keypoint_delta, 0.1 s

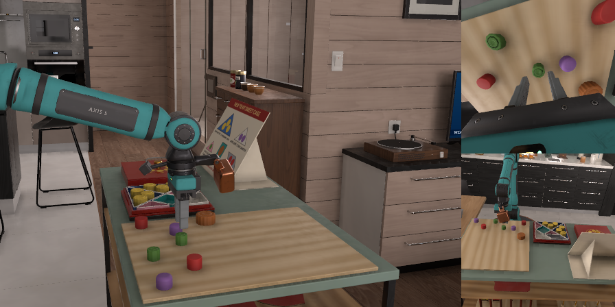R -115 441 1167, 0 100 0, -30 0 95, 39. Camera 512, 0 23 97, 100 -1 0

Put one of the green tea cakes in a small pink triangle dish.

R499504501501500500501501500
